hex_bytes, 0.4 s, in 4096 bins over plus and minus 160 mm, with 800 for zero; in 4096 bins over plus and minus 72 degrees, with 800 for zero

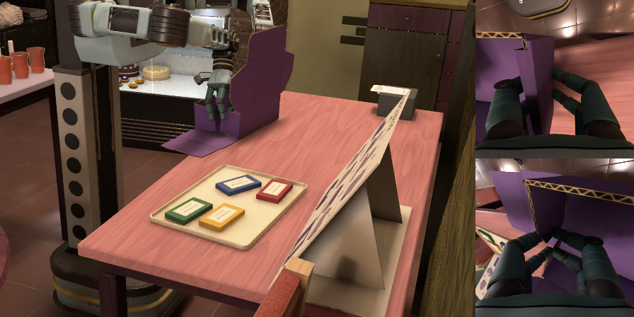R -34 535 1562, -4 87 -50, 44 46 77, 0, tips 18 -10 129, 19 2 125, -19 4 126, -19 -10 130. L 77 561 1756, -7 99 -11, 54 13 83, 3, tips 19 1 127, 19 -18 128, -19 -18 128, -19 1 127. Base. Camera 1366, 1 39 92, 100 -3 0

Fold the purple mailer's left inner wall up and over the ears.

8047FE7FE800800800FFF80080080080080481180080D8148008008009207D58248087E575AFFF800800800800800800800800800800800800800800800
